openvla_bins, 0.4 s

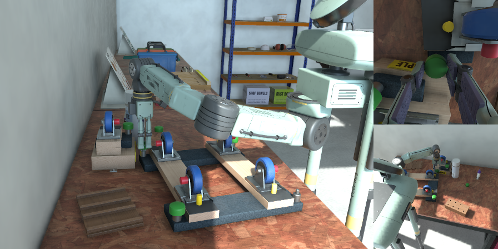R -148 55 1207, -3 95 31, 31 30 -90, 37. Base. Camera 513, 3 -95 -31

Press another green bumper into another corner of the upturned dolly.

128 139 132 128 128 128 60 128 128 128
